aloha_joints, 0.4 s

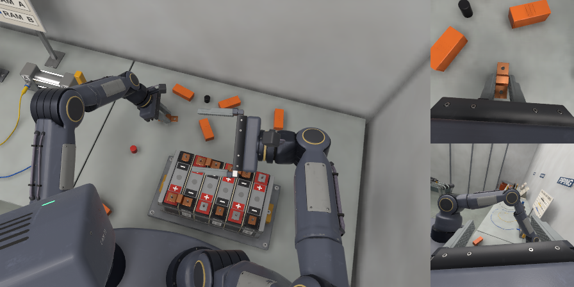R joints -9 -11 -20 115 57 88 50, 305 -122 464, 4 99 -14, 92 2 38, 110. L joints -6 67 -6 67 23 45 81, 605 38 17, 4 -51 -86, -100 -8 0, 23. Torso joints 579. Base. Camera -4 -156 1099, 43 1 -90, 10 -99 4
[-0.098, 1.167, -0.106, 1.174, 0.404, 0.791, 1.415, 0.21, -0.163, -0.193, -0.343, 2.015, 1.003, 1.543, 0.875, 1.00, 0.579, 0.000, 0.000, 0.000]

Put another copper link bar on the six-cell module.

[-0.150, 1.054, -0.121, 1.236, 0.392, 0.840, 1.455, 0.00, -0.133, -0.166, -0.337, 2.052, 0.993, 1.374, 0.889, 0.64, 0.579, 0.000, 0.000, 0.001]
